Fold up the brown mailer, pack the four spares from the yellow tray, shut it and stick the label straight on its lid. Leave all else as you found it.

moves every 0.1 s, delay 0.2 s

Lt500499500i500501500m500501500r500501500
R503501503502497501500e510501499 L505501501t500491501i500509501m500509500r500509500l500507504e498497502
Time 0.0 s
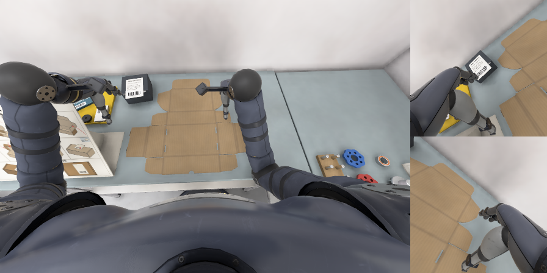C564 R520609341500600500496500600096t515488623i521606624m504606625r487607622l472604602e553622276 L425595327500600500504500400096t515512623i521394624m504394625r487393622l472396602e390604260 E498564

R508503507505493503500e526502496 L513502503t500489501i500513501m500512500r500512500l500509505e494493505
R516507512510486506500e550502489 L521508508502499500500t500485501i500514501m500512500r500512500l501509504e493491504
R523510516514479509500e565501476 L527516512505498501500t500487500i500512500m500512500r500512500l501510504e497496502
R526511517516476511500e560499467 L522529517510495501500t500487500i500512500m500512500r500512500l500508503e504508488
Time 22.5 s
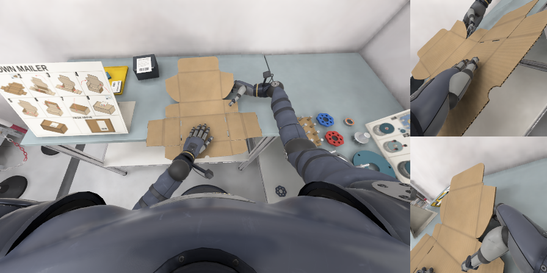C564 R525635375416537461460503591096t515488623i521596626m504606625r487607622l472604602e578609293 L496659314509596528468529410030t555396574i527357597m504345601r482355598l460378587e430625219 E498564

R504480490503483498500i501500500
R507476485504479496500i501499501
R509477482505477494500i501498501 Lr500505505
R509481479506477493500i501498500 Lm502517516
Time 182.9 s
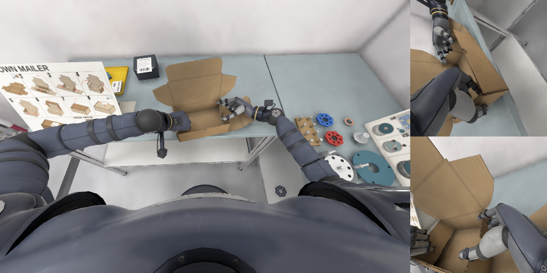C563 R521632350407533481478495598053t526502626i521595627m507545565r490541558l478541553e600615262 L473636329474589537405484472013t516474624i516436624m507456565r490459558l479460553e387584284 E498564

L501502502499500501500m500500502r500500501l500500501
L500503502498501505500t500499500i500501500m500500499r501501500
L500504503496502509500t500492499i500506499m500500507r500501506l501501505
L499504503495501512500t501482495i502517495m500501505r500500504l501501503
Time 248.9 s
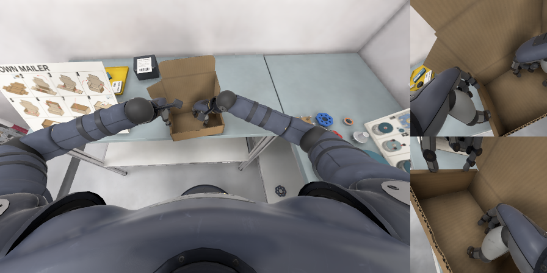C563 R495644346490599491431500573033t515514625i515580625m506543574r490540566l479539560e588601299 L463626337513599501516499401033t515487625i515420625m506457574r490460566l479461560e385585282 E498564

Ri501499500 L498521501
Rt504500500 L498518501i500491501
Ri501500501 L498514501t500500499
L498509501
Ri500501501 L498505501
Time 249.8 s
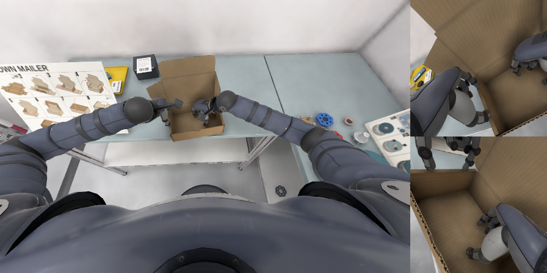C563 R495644345490599491431499572034t516511624i516577626m506543574r490540566l479539560e589600298 L463625336513599499516497401037t515487624i515412626m506457574r490460566l479461560e385584282 E498564

Ri499506500 L499495501i500507499
Rt502503500i499506500
Ri499506500 Li500502500
Rt502503500
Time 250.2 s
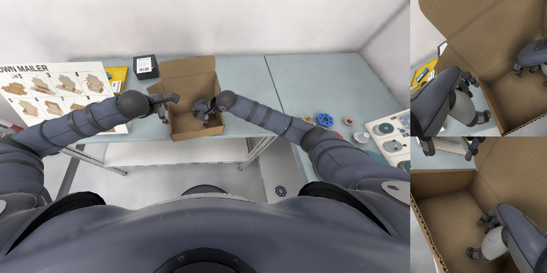C563 R495644345490599491431500572034t516512625i515579625m506543574r490540566l479539560e589600298 L461620336513599499516497401035t515487624i515418625m506457574r490460566l479461560e384582282 E498564

Ri499506500
hold
Rt502504500i500506500
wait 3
R502510499 L496501500
R504508499 L493499497
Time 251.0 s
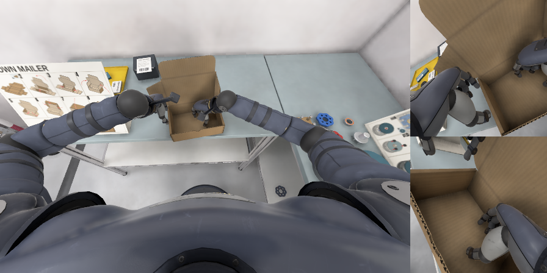C563 R495644345490599491431500573035t516512624i515581625m506543574r490540566l479539560e589600298 L461620336513599499516497401034t515487624i515419625m506457574r490460566l479461560e384582282 E498564

R509507500500503500500 L489497494
R516507502500505500500t500502501i499502501 L486496493
R522507503500506500500t498501500 L489496494
R527507504499507500500t495503500i500491500m500500498r500500499l500501499 L495497497499501500500
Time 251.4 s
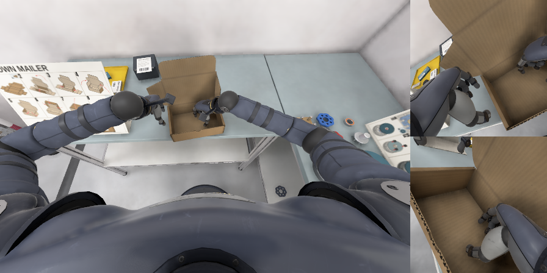C564 R499644345489599491434500575032t521519624i515587626m506543574r490540566l479539560e592600296 L457618332513599499516497401034t515487624i515419625m506457574r490460566l479461560e381580278 E498564

R529507504499507500500t495510498i501481498m500500497r500500497l501500498e519495489 L499499501498507501500
R528507504499507499500t498522494i503469494m500500497l501500497e518495490 L502499506496515502500
R521507503499506499500t499523493i503469492m500500497r500500497l501500497e513498492 L503498510491527504500
R513506502t500507498i501489498m500500497r500500497 L504497514488537505500
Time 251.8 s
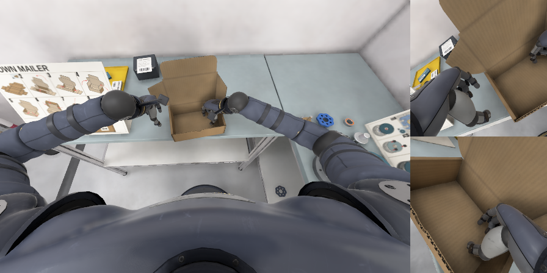C564 R508644346489599492441500581013t517528623i516570624m506544572r490540563l479539558e599599292 L456618332511599494505493400034t515487624i515419625m506457574r490460566l479461560e378577276 E498564

R507505502500502500500t499491503i499507503m500500497r500500497l500500498 L506496517488541504500
R503506501t497471506i497523506m500499503r500501503l499500504 L506497517489539502500
Rt497463505i497531505 L501498513492524494500
R503508499t497461503i497533503l499501505 L495501510495506484500
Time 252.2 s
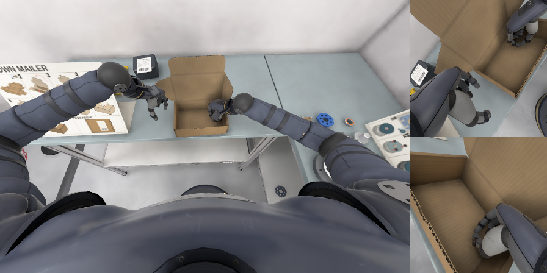C564 R511645347488599493444499583000t517537620i517558622m506543569r490540561l479539556e601599291 L457616338495596474451475417034t515487624i515419625m506457574r490460566l479461560e382572285 E498564

Rt498466500i498528500m500501502r500500502l500500503 L489504506498488474500e480502467
Rt498471499i499517499m500501502 L485505503498476467500
Rt497474499i500496501r500499501 L485505500498471465500
Rt498480498i501489501l500500499 L488505500498470466500
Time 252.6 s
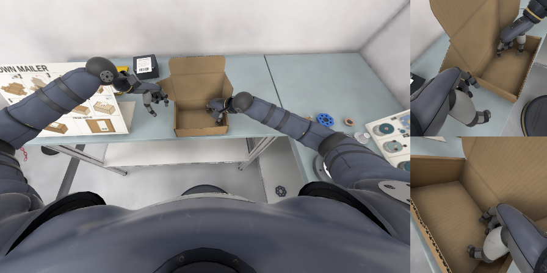C564 R511644348489599493444500583043t516510624i514593624m506543574r490541566l479539561e601598291 L455617340533590472453489412034t515487624i515419625m506457574r490460566l479461560e375573273 E498564

Rt499487499i501488501 L491504502498471466500
Rt500508501i501487500l500500498 L493503507498473468500
Rt503517502i501484500 L495503522499480478500
Rt501522501i501483500 L500502535499488487500
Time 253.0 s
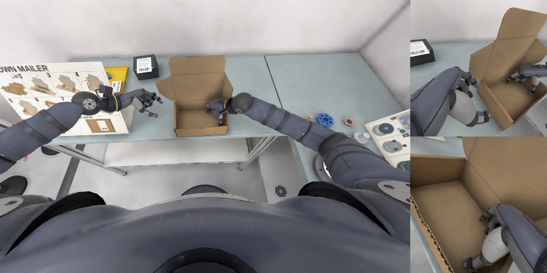C563 R511644348488599494444498583060t514493623i515591625m506543575r490540566l478539560e601599291 L451617344582557498497500400034t515487624i515419625m506457574r490460566l479461560e369574256 E498564

Rt501523500i501483500 L504501538499495493500
R503511499t501523499i501486500l501500500 L504501532
Rt500522499i501487500 L502501518
Rt500520499i501488500 L501500506500499501500
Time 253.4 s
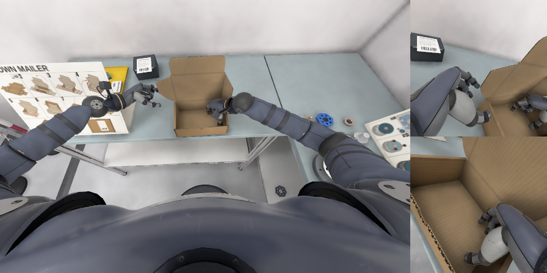C564 R511644348488599493444499583043t516505624i515582625m506543575r490540566l479539560e601598291 L453617358587549503504500400034t515487624i515419625m506457574r490460566l479461560e375583262 E498564

Rt500517499i501489499
Rt500514499
Rt500509499 L501502500
Rt500507500i500496500 L506503494500498500500e495491498
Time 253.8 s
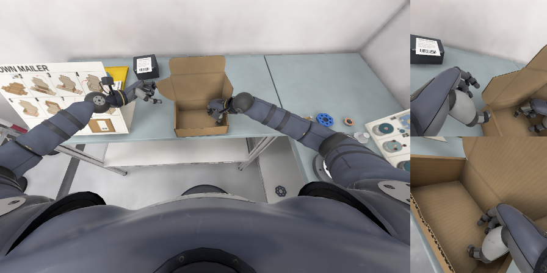C563 R511644348489599493444499583026t516518623i516575625m506543575r490540566l479539560e601598291 L453617359587550504505500400034t515487624i515419625m506457574r490460566l479461560e375583263 E498564

Rt499506500i499498500 L512503487500495500500e491483498
Rt499505500i499499500 L512502484500494500500e492486495
Rt499504501i500501501 L508501484500495500500
Rt499503501i500502501 L508501484499494500500
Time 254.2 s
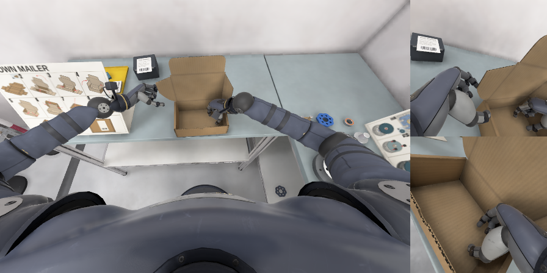C563 R511644347489599493444500583026t515518624i515575625m506543575r490540566l479539560e601598292 L456617354586550509510500401034t515487624i515419625m506457574r490460566l479461560e372578262 E498564

Rt499501501i500503501 L510502483499492500500
Rt499500500i500504500 L512503483500491500500
Rt499499500i499506500 L518502485500489500500i500504500
Rt499498500i499507500 L527501487500486500500i501506500
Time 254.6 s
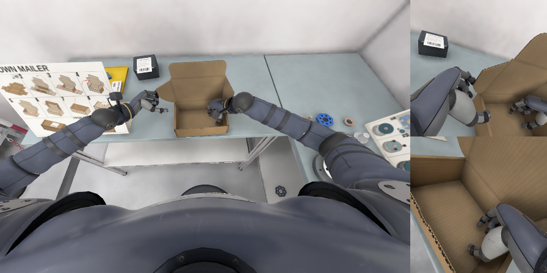C563 R511644347489599492444500583026t515518624i515574625m506543575r490540566l479539560e601598292 L461618345584550521524500403036t515487624i515415625m506457574r490460566l479461560e375588251 E498564

Rt499497501i499508501 L532499494500484500500i501507500
Rt499496501i499509501 L534497503499485500500e557553494
Rt499495501i499510501 L532497512499488499500i501506500e553539507
Rt500493501i500510500 L529499519500492499500i502506500e545528515
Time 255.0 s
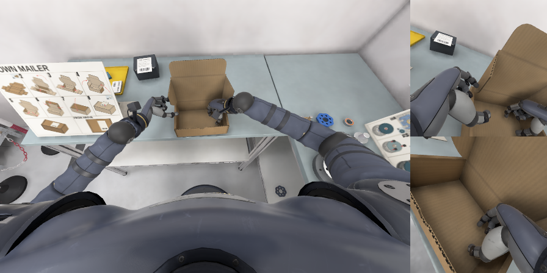C563 R511644348489599493444500583026t515519624i515576625m506543575r490540566l479539560e601598292 L472617344578550537543500410035t515487624i514417625m506457574r490460566l479461560e396612243 E498564

Rt499492501 L523501521500496500500i502505501
Rt499492501i500508500 L515503520
Rt499491500i500501500 L508503516i501499501
Rt499490500i500496500 Li500497500
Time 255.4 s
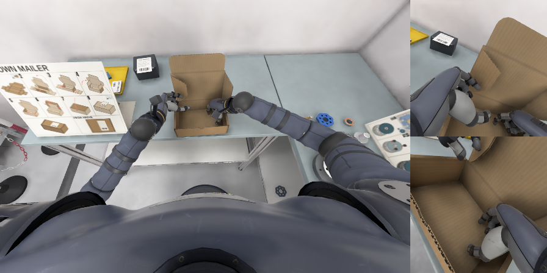C563 R511644348489599492444500583033t516517625i515587626m506543575r490540566l479539560e601598292 L481616352575550544550500414031t515487624i516425626m506457574r490460566l479461560e410620249 E498564

Ri500494500 L502502503i500496500
Rt498490500i500494500 L501501502i500495500
Rt498490500i500494500 Li499495500
Rt498489501i500494500 Li499494500
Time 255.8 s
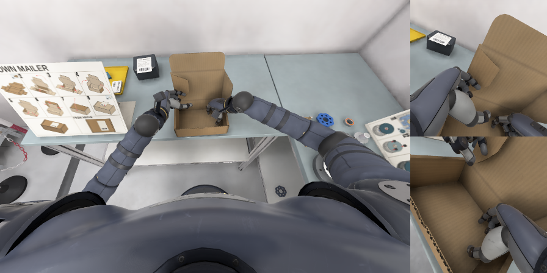C563 R511644348489599493444500583033t516515624i515584625m506543575r490540566l479539560e601598292 L481616353575550543550500413032t515487624i516423626m506457574r490460566l479461560e411620251 E498564

Ri501494500 L500501501
R504512497499500500500t498489501i501494500 L500501499i499494500
R503512497t498488500 L496500492
R503511497t498487500 L490499483i499495500
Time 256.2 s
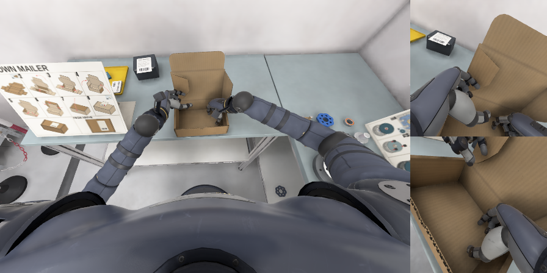C563 R511644348489599492443500583030t516516625i515578625m506543575r490540566l479539560e601598292 L481616352575550543550500413034t515487624i515420626m506457574r490460566l479461560e411620250 E498564

R501508496 L481500480500504500500
R498504496t498489500i500497500 L472502482500510500500t500499501
R490498495501502500500t500499500i500498500 L471501481500511500500t500495500i501504500e446461486
R480491494503505500500t502525497i502481497m500500498r500500498l500500498 L475497476500508501500i501504500e457463481
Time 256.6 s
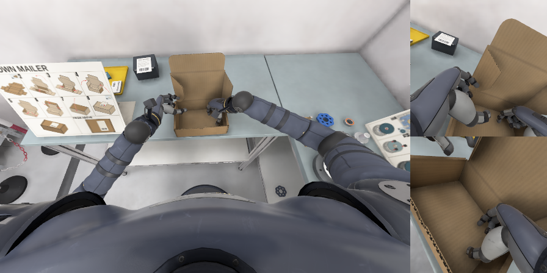C564 R510644347489599492444500583040t514506625i515577625m506543575r490540566l479539560e600598292 L471617343579550536542500409035t515487624i514416626m506457574r490460566l479461560e397614242 E498564

R479480494505508498500t504543490i504467489m500500497r500500497l500500497 L481498475503506506500e469470481
R486469492507512497500t505548483i506460482m500500497 L486503480508507513500i500505500e477475486
R494461488509516497500t499489502i498516503m500500502r500500502l500500502 L487507486512510520500t500497500e481477490
R500459482511518497500m500500502r500500502l500500502 L486511488514512525500t501483497i502518497m500500497r500499498l500500498e483476492
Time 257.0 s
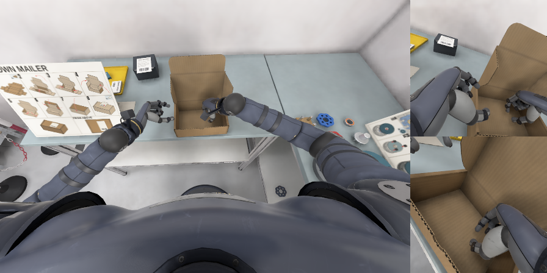C564 R503635344491600500454496589000t517540619i518550618m506543572r490540563l479539557e593602293 L464617334576556532533509406029t515482624i515420626m506457574r490460566l479461560e383600235 E498564

R508469472514515498500m500500502 L485513488516512528500t500495500i500507499m500500499r500499500l500500499e485478492
R515483459517511502500r500500501 L484514487517512529500t499504500i499498500m500499500l501500500
R521498454520505506500i500502500 L491517480516508528500m500500502r500500501l500500501
R525508455523498509500e548502445 L501521469516502526500t500507501
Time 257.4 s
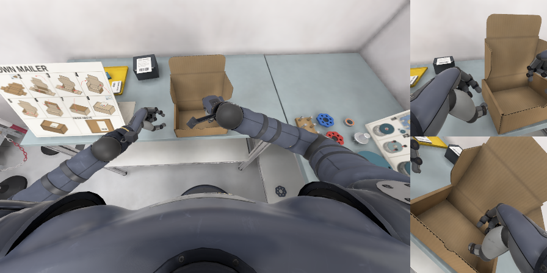C564 R506622333494597523475476594026t515519624i515575625m506543574r490540566l479539559e593606288 L457623328555576536505540408017t515475624i516430625m506457573r490459565l479461559e376590230 E498564

R525516461522494510500e554490443 L510524463516497522500
R522520469520493509500e547483449 L515524462514493519500
R519525477515493507500 L523521470511493514500
R515531486508495504500 L534516485507496509500
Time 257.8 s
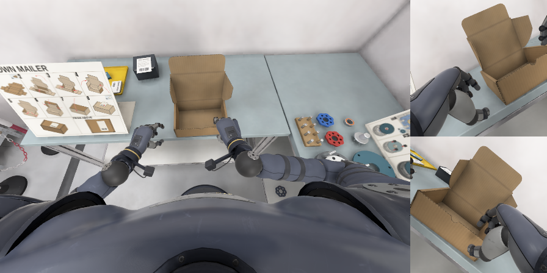C564 R515626318479583552477444579027t515518625i515576625m506543574r490540566l479539559e612604266 L458633314526580555490559420027t515483625i515425625m506457575r490459566l478461560e393601206 E498564

R512529495503497501500 L539510497
R507518500 L536506503
R503509500 L526503504500500500500
L512501501
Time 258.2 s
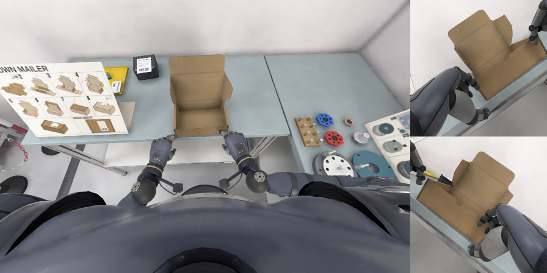C564 R520637314473577557475437574027t515518625i515576625m506543574r490540566l479539559e618600258 L475638311517578561488563423027t515483625i515425625m506457575r490459566l478461560e415611197 E498564

L503500499
R500500500
hold
hold
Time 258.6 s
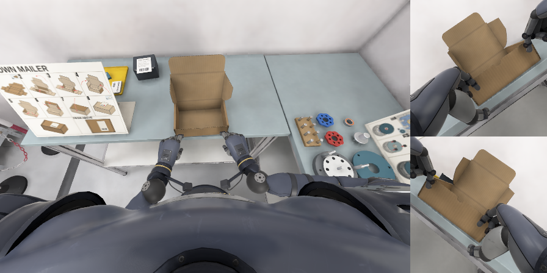C564 R521638314473578557475437574027t515517625i515576625m506543574r490540566l479539559e619600258 L477638311517578561488563423027t515483625i515425625m506457575r490459566l478461560e418613198 E498564

L500500500
hold
hold
R500500499 L500499499e498500501
R500499499 Le498500500
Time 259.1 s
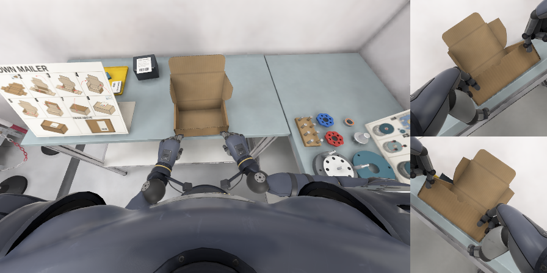C564 R521638314473578557475437574027t515518625i515576625m506543574r490540566l479539559e619600258 L476638311517578561488563423027t515483625i515425625m506457575r490459566l478461560e418613198 E498564

L500499499
hold
hold
hold
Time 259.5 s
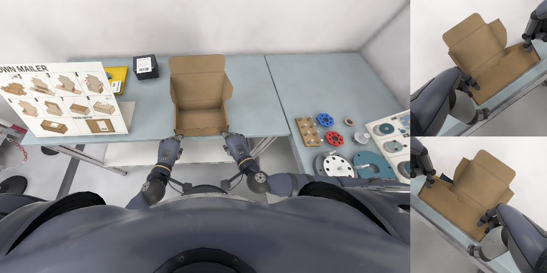C564 R521637314473578557475437574027t515518625i515576625m506543574r490540566l479539559e619600258 L477637311517578561488563423027t515483625i515425625m506457575r490459566l478461560e417612198 E498564

R500501502 L500501503
R499501505 L499501506
R499501510 L498502511
R499502512 L497502517
R499501509 L495501523
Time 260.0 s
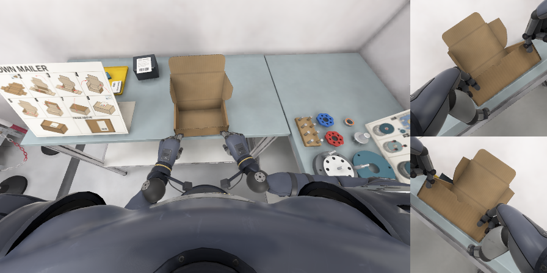C564 R520638317473578557475437574027t515517625i515576625m506543574r490540566l479539559e618600259 L476638313517578561488563423027t515483625i515425625m506457575r490459566l478461560e417614201 E498564

R499501506500501500500 L493500528500501500500
R497500511 L491500532e483507537
R494500519 L490500533e484505538
R491500527e490504518 L490500534500501500500
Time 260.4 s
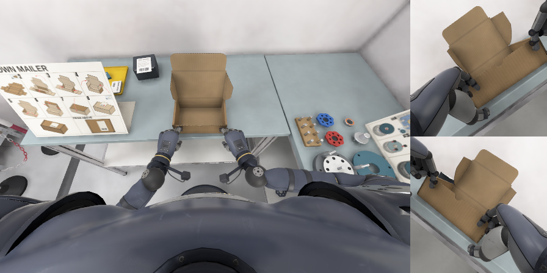C564 R520638321474578557475437574027t515517625i515576625m506543574r490540566l479539559e617601261 L473638325518577561487563423027t515483625i515425625m506457575r490459566l478461560e411617214 E498564

R491500531500501500500e488504520 L490500534
R491500532e487504519 L489500533
R491500532e487504519 L490499533500501500500
R491499532500501500500e486504519 L490500533
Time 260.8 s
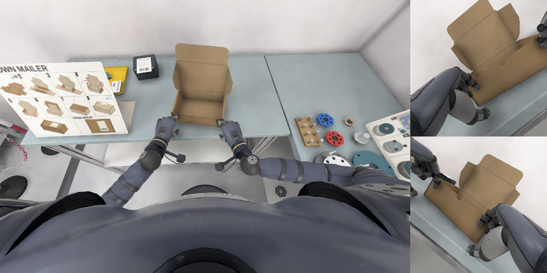C564 R516638334474578558476437574027t515518625i515576625m506543574r490540566l479539559e612603268 L469639340518578561486563423027t515483625i515425625m506457575r490459566l478461560e406618229 E498564

R490499532 L490500533
R490500532500501500500 L490500532500501500500
R491500532 L490499532
R491500531500501500500 L490499533
